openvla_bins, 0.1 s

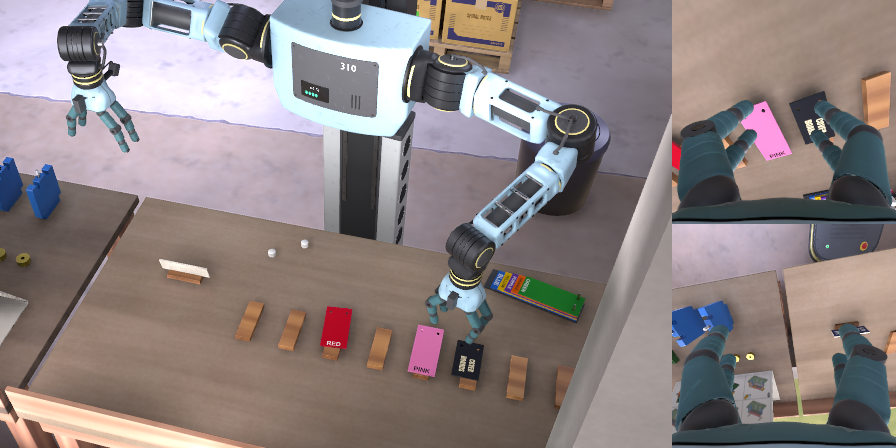R -491 -191 1703, 0 70 72, 92 28 -27, 112, tips 19 -66 131, 19 66 131, -19 66 131, -19 -66 131. L 240 194 1605, 0 69 72, 80 43 -41, 63, tips 19 40 131, 19 -40 131, -19 -40 131, -19 40 131. Base. Camera 1352, 0 -70 -72

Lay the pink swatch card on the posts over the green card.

128 128 128 128 128 128 255 128 128 128 128 128 128 128 128 128 128 128 128 119 132 127 128 119 119 145 128 128 128 128 128 128 128 128 128 128 128 128 128 128 128
